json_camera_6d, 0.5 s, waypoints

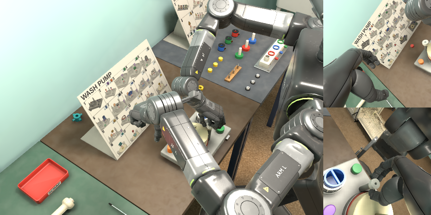R 183 64 1292, -1 69 72, 99 9 -8, 25, tips 15 26 124, 24 66 125, 7 67 125, -10 40 66, -21 39 60. L -34 64 1022, -1 69 72, 50 63 -59, 62, tips 15 -8 124, 24 -85 125, 7 -85 125, -10 -41 66, -22 -39 60. Base. Camera 1927, 1 -69 -72
{"right": {"position": [0.183, 0.064, 1.292], "rotation": [0.122, -0.714, 0.689, 0.993, 0.092, -0.080], "gripper": 0.025, "thumb": [0.015, 0.026, 0.124], "index": [0.024, 0.066, 0.125], "middle": [0.007, 0.067, 0.125], "ring": [-0.010, 0.040, 0.066], "little": [-0.021, 0.039, 0.060]}, "left": {"position": [-0.034, 0.064, 1.022], "rotation": [0.864, -0.356, 0.355, 0.503, 0.631, -0.591], "gripper": 0.062, "thumb": [0.015, -0.008, 0.124], "index": [0.024, -0.085, 0.125], "middle": [0.007, -0.085, 0.125], "ring": [-0.010, -0.041, 0.066], "little": [-0.022, -0.039, 0.060]}, "base": [0.000, 0.000, 0.000]}

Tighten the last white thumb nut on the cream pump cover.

{"right": {"position": [0.184, 0.065, 1.292], "rotation": [0.218, -0.703, 0.677, 0.976, 0.159, -0.149], "gripper": 0.005, "thumb": [0.015, 0.031, 0.123], "index": [0.023, 0.060, 0.124], "middle": [0.006, 0.061, 0.124], "ring": [-0.010, 0.040, 0.066], "little": [-0.021, 0.039, 0.059]}, "left": {"position": [-0.033, 0.064, 1.023], "rotation": [0.865, -0.357, 0.354, 0.502, 0.630, -0.592], "gripper": 0.062, "thumb": [0.015, -0.008, 0.124], "index": [0.024, -0.086, 0.125], "middle": [0.007, -0.085, 0.125], "ring": [-0.010, -0.041, 0.066], "little": [-0.021, -0.039, 0.060]}, "base": [0.000, 0.000, 0.000]}
